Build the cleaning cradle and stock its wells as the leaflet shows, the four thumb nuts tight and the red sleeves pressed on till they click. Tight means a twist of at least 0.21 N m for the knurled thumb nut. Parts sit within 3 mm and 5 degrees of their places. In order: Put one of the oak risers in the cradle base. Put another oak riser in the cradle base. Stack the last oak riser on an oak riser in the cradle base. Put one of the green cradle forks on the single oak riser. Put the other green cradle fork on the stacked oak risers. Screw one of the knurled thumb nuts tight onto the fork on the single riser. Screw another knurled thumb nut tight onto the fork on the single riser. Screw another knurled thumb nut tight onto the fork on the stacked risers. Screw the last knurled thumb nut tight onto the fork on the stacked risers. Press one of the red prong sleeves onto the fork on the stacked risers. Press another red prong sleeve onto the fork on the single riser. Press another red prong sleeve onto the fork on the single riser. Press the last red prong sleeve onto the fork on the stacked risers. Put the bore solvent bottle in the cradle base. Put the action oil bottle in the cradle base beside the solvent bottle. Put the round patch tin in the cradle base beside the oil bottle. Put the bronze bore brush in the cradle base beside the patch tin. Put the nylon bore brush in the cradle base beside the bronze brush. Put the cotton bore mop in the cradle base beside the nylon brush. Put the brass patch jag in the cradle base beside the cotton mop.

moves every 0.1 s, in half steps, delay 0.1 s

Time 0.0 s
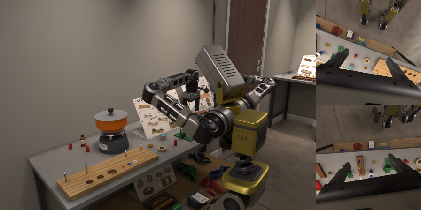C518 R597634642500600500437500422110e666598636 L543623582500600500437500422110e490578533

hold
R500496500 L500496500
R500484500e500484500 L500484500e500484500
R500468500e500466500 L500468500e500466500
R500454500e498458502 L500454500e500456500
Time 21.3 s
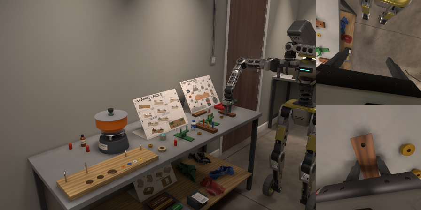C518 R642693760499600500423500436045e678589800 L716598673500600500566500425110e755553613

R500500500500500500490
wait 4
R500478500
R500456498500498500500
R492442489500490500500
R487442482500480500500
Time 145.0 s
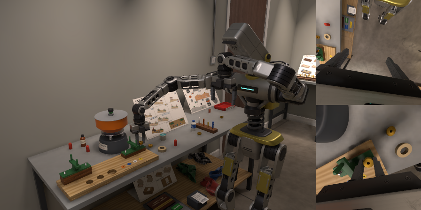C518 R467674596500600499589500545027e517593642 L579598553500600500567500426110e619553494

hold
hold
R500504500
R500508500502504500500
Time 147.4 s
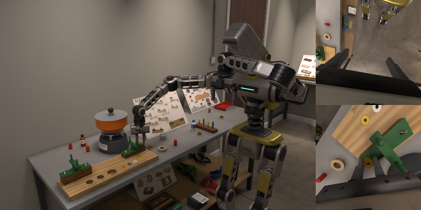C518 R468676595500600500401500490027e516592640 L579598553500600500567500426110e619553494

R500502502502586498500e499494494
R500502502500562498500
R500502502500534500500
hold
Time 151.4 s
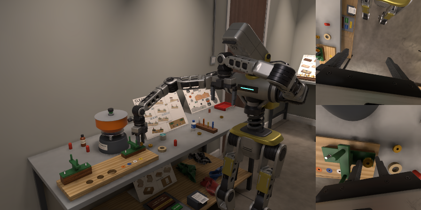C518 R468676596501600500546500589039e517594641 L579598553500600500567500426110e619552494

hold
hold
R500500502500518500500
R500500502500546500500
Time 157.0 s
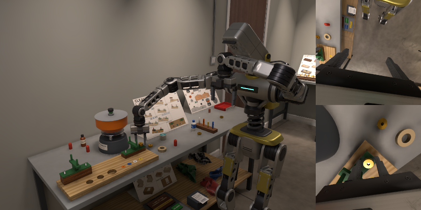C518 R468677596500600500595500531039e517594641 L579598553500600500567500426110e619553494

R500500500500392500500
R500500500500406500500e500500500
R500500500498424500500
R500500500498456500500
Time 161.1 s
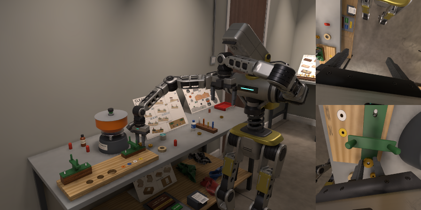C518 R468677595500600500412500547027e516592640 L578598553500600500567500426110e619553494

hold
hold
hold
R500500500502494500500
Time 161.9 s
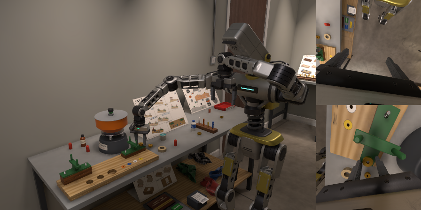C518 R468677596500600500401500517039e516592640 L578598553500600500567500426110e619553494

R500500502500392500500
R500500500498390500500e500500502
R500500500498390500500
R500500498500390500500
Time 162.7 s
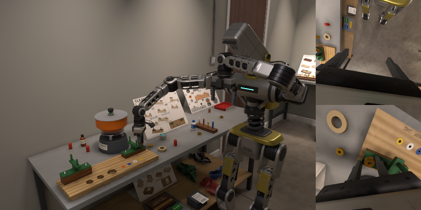C518 R468677596500600500491500400039e517593641 L579598553500600500567500426110e619553494

R500500500500390500500
R500500502500390500500e500498500
R500500502500390500500
R500500498500390500500
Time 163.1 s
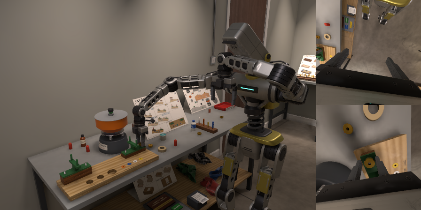C518 R468677596500600500575500433039e517593641 L579598553500600500567500426110e619552494

R500502500500390500500
R500500500500390500500e500498500
R500500502500390500500
R500498498498388500500
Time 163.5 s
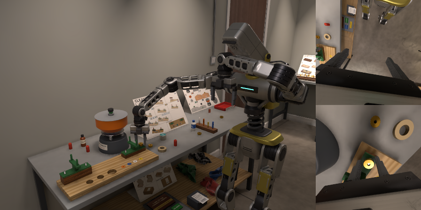C518 R468677597500600500600500500039e517594641 L579598553500600500567500426110e619552494

R500500500500390500500
R500502500500392500500
R500500500500406500500e497498496
R500500500500426500500
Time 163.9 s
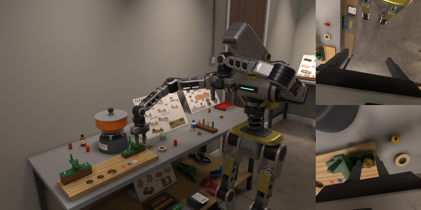C518 R468677596500600500569500573039e517595641 L579598553500600500567500426110e619552494

R500498500500456500500
hold
R500500500
hold
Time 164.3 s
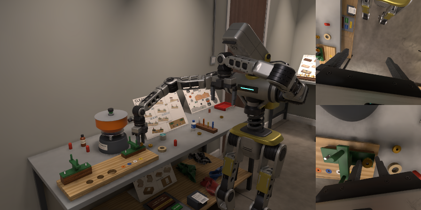C518 R468677597500600500547500588039e517594641 L579598553500600500567500426110e619553494

R500500500500500500461
R500500500
hold
hold
R503500504500518500500
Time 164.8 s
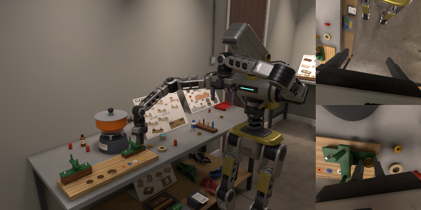C518 R467677596500600500546500589027e517594641 L578598553500600500567500426110e619553494

R503500504500546500500
R503500504502574500500
R503500504502596500500e500496500
R503500504502608500500
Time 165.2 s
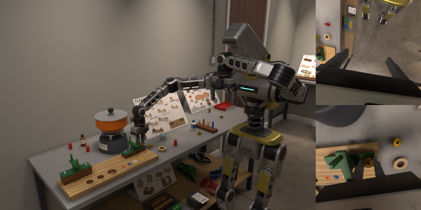C518 R468677596500600500578500563027e517594641 L578598553500600500567500426110e619553494

R501500504502612498500
R501500504502612498500e499494496
R501500504502610498500
R500500502502610498500
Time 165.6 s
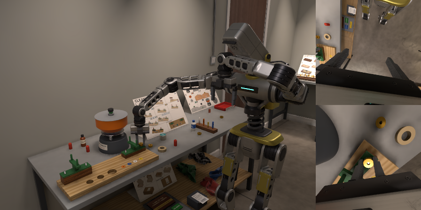C518 R468677596500600499600500495027e517594641 L579598553500600500567500426110e619552494

R500500502502612498500
R498500502500612498500e500494498
R499500504500610500500
R499500504500610500500
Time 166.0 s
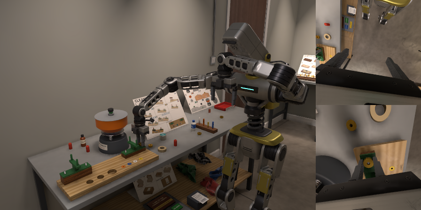C518 R468677596500600500564500423027e517593641 L579598553500600500567500426110e619552494

R499500504500612500500
R499502504502612498500e499494494
R497502505502610498500
R497502505502610500500
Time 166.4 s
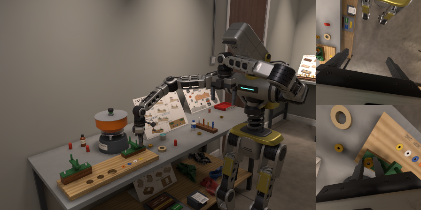C518 R468677596500600500476500403027e517592640 L579598553500600500567500426110e619552494

R497502506502612500500
R499502506502612500500
R499502506502610500500e497494496
R499502506502610500500
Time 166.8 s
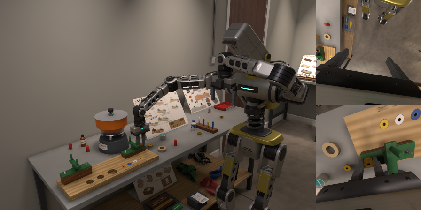C518 R468677596500600499417500444027e517593640 L579598553500600500567500426110e619552494

R499502508502612500500
R499502508502604498500
R501502508502588498500
R501502508502560498500e500494498
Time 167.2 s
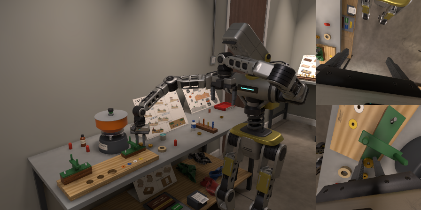C518 R468677595500600499402500521027e517592640 L579598553500600500567500426110e619553494

R501502508502528498500
hold
hold
R501502508502500498512
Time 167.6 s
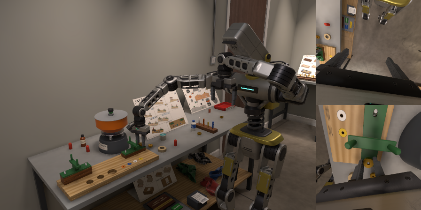C518 R468677596499600499412500547027e516591640 L579598553500600500567500426110e619553494

hold
R501500504
hold
R500498498500494500500
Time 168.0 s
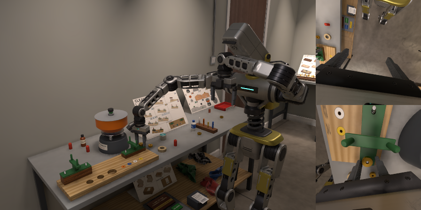C518 R468677597500600500412500547039e516591640 L578598554500600500567500426110e619553494

R500500500500466500500
R500500500500434500500
R500500500500410500500
R500500500500396500500e500500500
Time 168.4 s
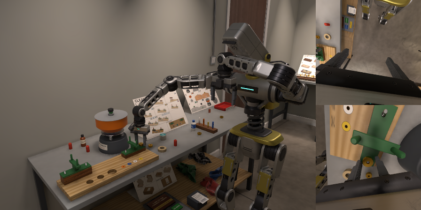C518 R468677596500600500401500515039e517592640 L579598553500600500567500426110e619553494

R500502500498392500500
R500500500498390500500
R500500502500390500500
R500500500500390500500e500502500
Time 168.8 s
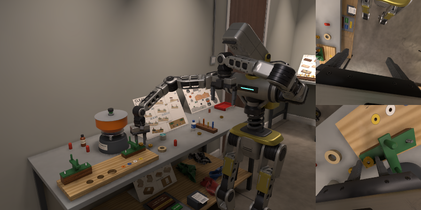C518 R468677596500600500416500446039e517593641 L579598553500600500567500426110e619552494

R500500500500390500500
R500500498500390500500
R500500500500390500500e500496498
R500500500500390500500
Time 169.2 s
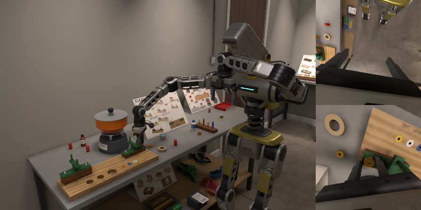C518 R468677596500600500493500400039e517593641 L579598553500600500567500426110e619552494

R500500500500390500500
R500502500500390500500
R500500500500390500500
R500498500500390500500e500498500
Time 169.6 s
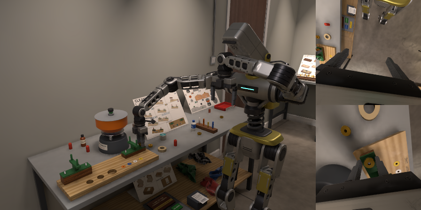C518 R468677596500600500561500421039e517594641 L579598553500600500567500426110e619552494

R500500500500390500500
R500500500500392500500
R500500500500402500500
R500500500500420500500
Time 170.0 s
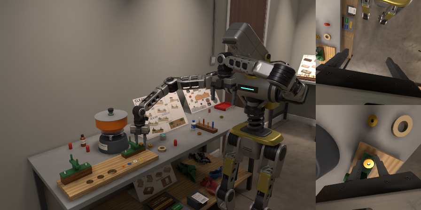C518 R468677596500600500600500491039e517594641 L579598553500600500567500426110e619552494

R500500500500454500500
R500500500500484500500
hold
hold
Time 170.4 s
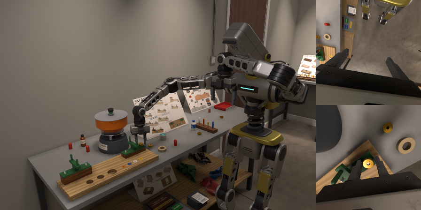C518 R468677596500600500595500530039e517595641 L579598553500600500567500426110e619552494

R500500500500500500461
Re497494496
hold
hold
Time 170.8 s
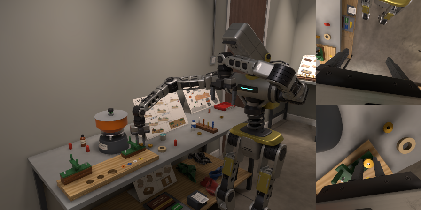C518 R468677596500600500595500530027e517594641 L578598553500600500567500426110e619553494

R500500502500506500500
R500500500500534500500
R500500500500566500500
R500500500500590500500
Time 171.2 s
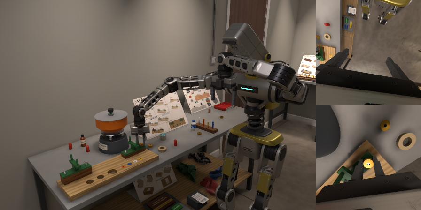C518 R468677596500600500599500512027e517594641 L579598553500600500567500426110e619553494

R500500500500604500500e500496500
R500500500500608500500
R498500500500610500500
R498500502500610500500e497494496
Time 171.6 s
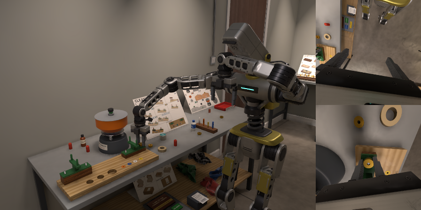C518 R468677596500600500580500440027e517594641 L579598553500600500567500426110e619553494

R496500503500610500500
R496500503500610498500
R496500503500612498500
R495500505500612500500e497494496
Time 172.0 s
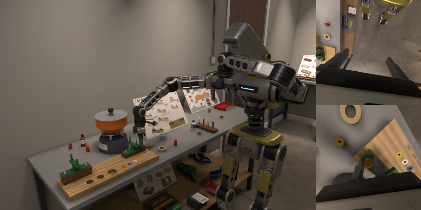C518 R468677596500600500499500400027e517594641 L579598553500600500567500426110e619552494

R495500505502610500500
R495500507502610500500
R495500507502612500500
R497500508502612500500
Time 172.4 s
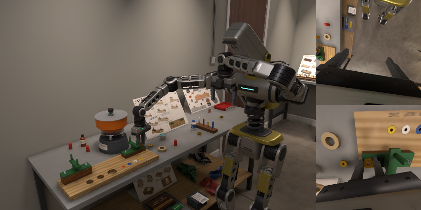C518 R468677595500600499433500426027e517593640 L579598553500600500567500426110e619552494

R497500508502612500500e500492500
R497500508502612500500e497492496
R499500508502608498500e500492498
R499500510502598498500
